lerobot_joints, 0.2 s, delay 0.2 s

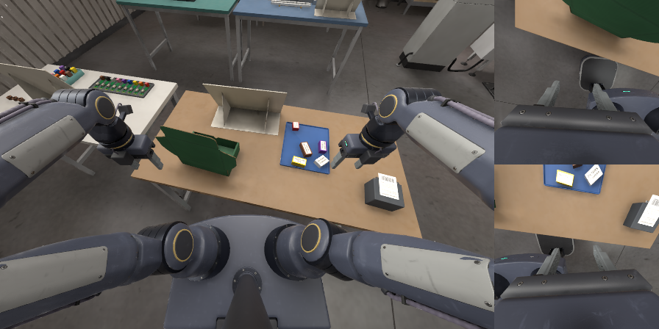R joints 21 -12 12 117 -18 72 -3, 291 -313 331, 0 1 -100, 0 -100 -1, 65. L joints 5 -12 -1 117 -21 74 -1, 288 305 332, 0 0 -100, -1 -100 0, 65. Torso joints 579. Base. Head 0 60. Camera 36 -6 775, 50 0 -87, 0 -100 0
{"right_j1.pos": 20.7, "right_j2.pos": -12.1, "right_j3.pos": 12.4, "right_j4.pos": 117.1, "right_j5.pos": -18.0, "right_j6.pos": 72.4, "right_j7.pos": -3.3, "right_grip.pos": 59, "left_j1.pos": 4.9, "left_j2.pos": -12.0, "left_j3.pos": -1.2, "left_j4.pos": 117.4, "left_j5.pos": -20.9, "left_j6.pos": 73.6, "left_j7.pos": -0.7, "left_grip.pos": 59, "t1.pos": 578.8, "forward.pos": 0.0, "left.pos": 0.0, "turn_left.pos": 0.0, "pan.pos": 0.0, "tilt.pos": 60.2}

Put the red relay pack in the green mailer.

{"right_j1.pos": 20.8, "right_j2.pos": -12.0, "right_j3.pos": 12.2, "right_j4.pos": 117.1, "right_j5.pos": -18.0, "right_j6.pos": 72.2, "right_j7.pos": -3.6, "right_grip.pos": 59, "left_j1.pos": 4.8, "left_j2.pos": -12.0, "left_j3.pos": -0.9, "left_j4.pos": 117.4, "left_j5.pos": -20.9, "left_j6.pos": 73.8, "left_j7.pos": -0.3, "left_grip.pos": 59, "t1.pos": 578.8, "forward.pos": 22.8, "left.pos": 76.1, "turn_left.pos": -6.3, "pan.pos": 0.1, "tilt.pos": 60.2}
